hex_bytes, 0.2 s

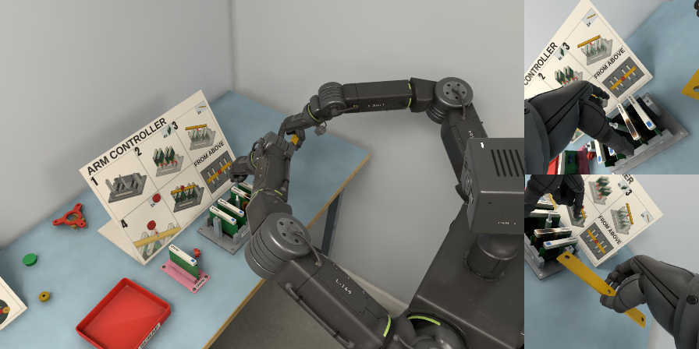R 88 815 943, 0 100 0, -94 0 33, 15, tips 13 24 104, 20 52 105, 5 52 105, -9 36 47, -18 34 43. L -36 831 810, 0 100 0, 80 0 -60, 61, tips 12 11 103, 13 -89 104, 6 -37 62, -9 -34 55, -18 -33 50. Base. Camera 1818, 0 70 71, 100 -1 0

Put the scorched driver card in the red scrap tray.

800800800800800800FDB8008008008008008008008008008008008008008008007FF7ED8388008008003EF800800800800800800800800800800800800800800800800800800
